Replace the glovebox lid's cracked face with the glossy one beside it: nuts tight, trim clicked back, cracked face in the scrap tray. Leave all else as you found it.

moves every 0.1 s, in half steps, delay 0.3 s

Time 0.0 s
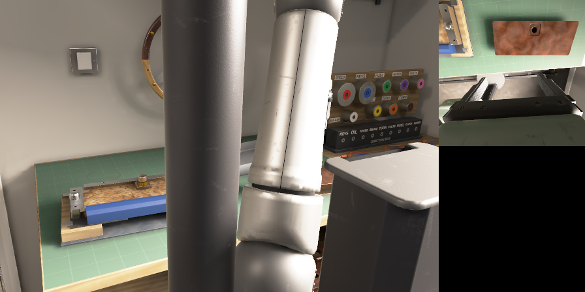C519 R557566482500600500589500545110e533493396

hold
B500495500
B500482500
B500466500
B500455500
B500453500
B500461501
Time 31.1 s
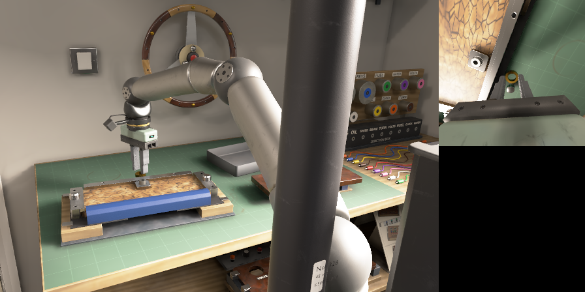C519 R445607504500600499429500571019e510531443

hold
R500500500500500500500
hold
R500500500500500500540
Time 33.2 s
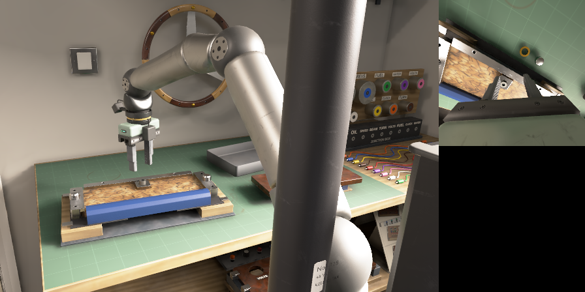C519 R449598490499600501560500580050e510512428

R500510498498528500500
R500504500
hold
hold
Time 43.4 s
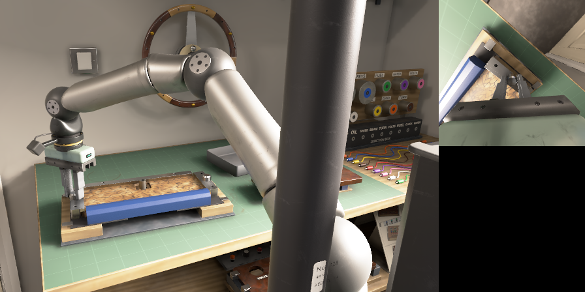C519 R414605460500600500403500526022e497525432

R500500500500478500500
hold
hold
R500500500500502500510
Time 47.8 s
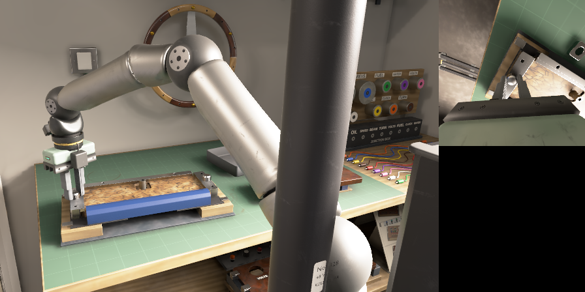C519 R414605460500600500546500589022e491519421

R498500500500382500500
R500500500500382500500
R500500500500382502500
R500500500500382502500e516520528
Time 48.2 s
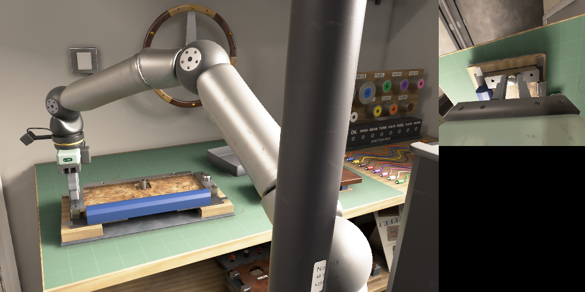C519 R414605460500600500460500592022e494521426

R500500500500384500500
R500500500500384500500
R500500500500390500500
R500498500500432500500
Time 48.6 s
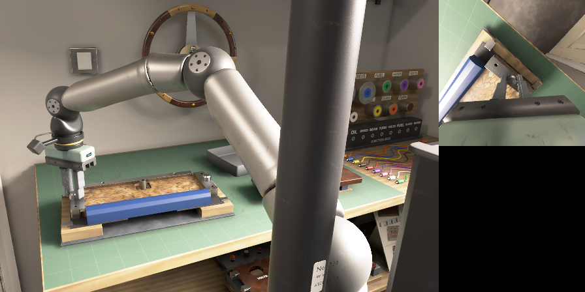C519 R414605460500600500403500525022e497525432

hold
R500500500500496500500
hold
hold
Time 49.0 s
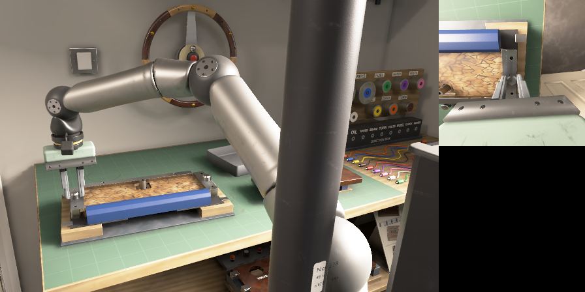C519 R414605460500600500411500454022e499528436

R500500500500504500510
R500500500500512500500
R500500500500552500500
R500498498500596500500e495486487
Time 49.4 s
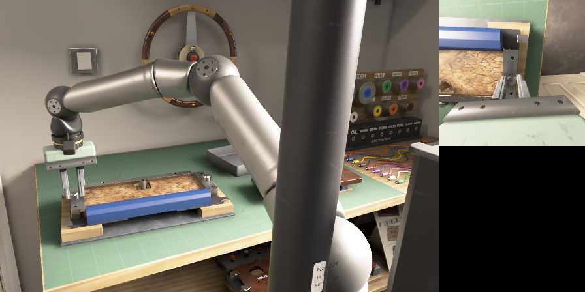C519 R414605460500600500412500452022e499528436

R500498498500614500500
R500502500500616500500
R500500500500618500500
R500500500500618500500
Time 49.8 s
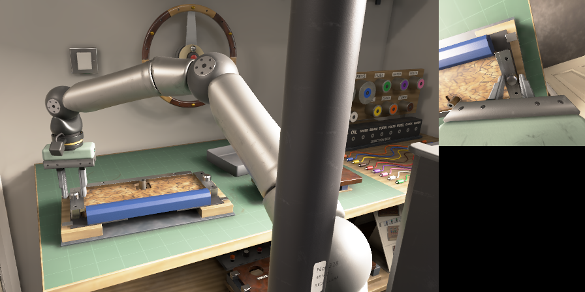C519 R414605460500600500400500490032e498526434

R500500500500618500500
R500500500500618500500
R500498500500616500500
R500500500500616500500
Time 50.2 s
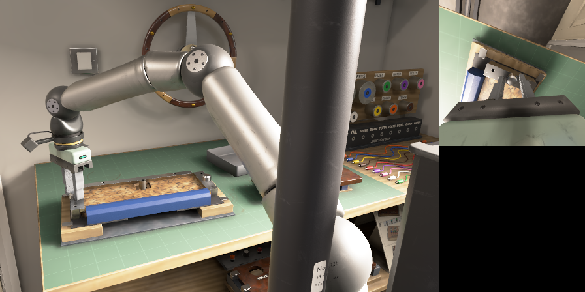C519 R414605460500600500430500572032e496522429

R500500500500618500500e488492481
R500500500500616500500
R500500500500616500500
R500500500500618500500
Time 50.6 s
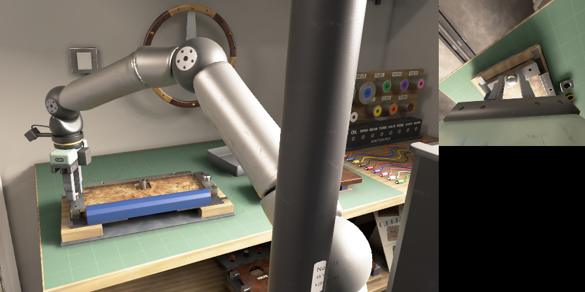C519 R414605460500600500513500599032e492519423

R500500500500618500500
R500500500500616500500
R500500500500616500500
R500500500500616500500
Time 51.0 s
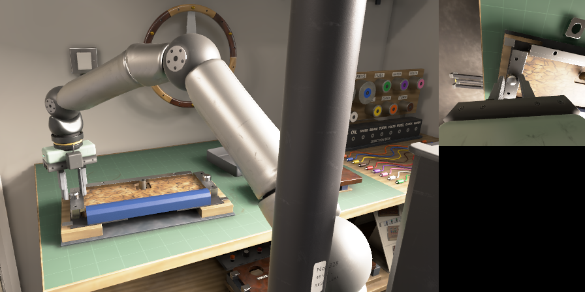C519 R414605460500600500585500552032e489517418

R500500500500618500500
R500500500500618500500
R500500500500616500500
R500500500500608500468e489498483
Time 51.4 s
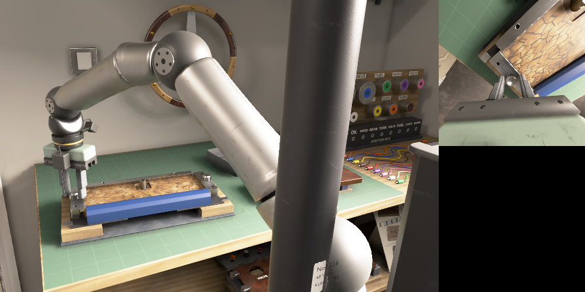C519 R414605460500600500594500466032e485517412

R500500500500566500500
R500500500500512500500
R500500500500450500500
R500500500500404500500
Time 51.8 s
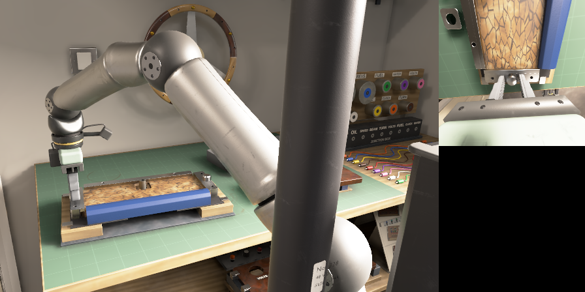C519 R414605460500600500534500406023e482516408

R500500500500386500500
R500500500500382500500
R500500500500382500500
R500500500500384500500
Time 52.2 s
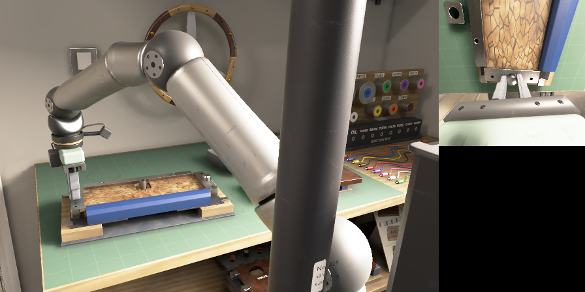C519 R414605460500600500559500419022e483516409

R500500500500384502500
R500500500500382502500
R500500500500382500500
R500500500500382500500e520510529
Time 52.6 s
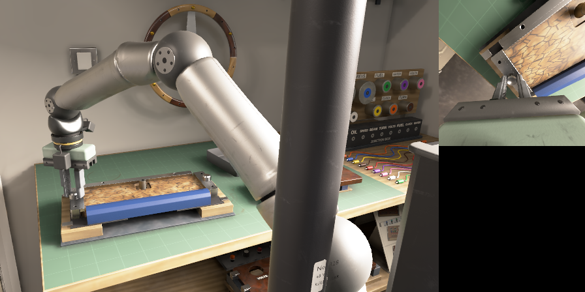C519 R414605460501600500600499496022e486517414

R500500500500382500500
R500500500500384500500
R500500500500384500500
R500500500500382500500
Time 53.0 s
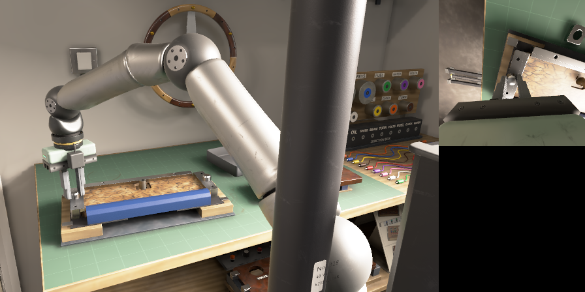C519 R414605460500600500565500576022e490518420

R500500500500382500500
R500500500500382500500
R500500500500382500500
R500500500500384500500e516518528
